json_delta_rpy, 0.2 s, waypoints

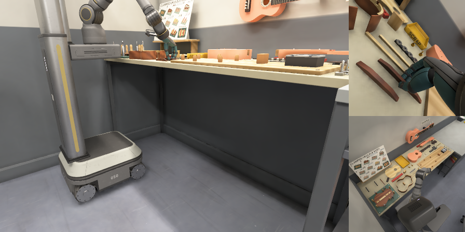R 327 -388 816, 0 0 -100, 100 0 0, 7, tips 13 30 104, 17 49 105, 3 49 105. Base. Camera -372 -1310 877, 58 75 -32, 79 -62 -1

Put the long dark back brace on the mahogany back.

{"arm": {"position": {"x": 0.0, "y": 0.0, "z": 0.1}, "grip": 0.01, "thumb": {"thumb_x": 0.0, "thumb_y": 1.4, "thumb_z": 0.0}, "index": {"index_x": 0.0, "index_y": -2.0, "index_z": 0.0}, "middle": {"middle_x": 0.0, "middle_y": -4.5, "middle_z": 0.0}}, "base": {"forward": 0.1, "left": -0.1, "turn_left": 0.0}}
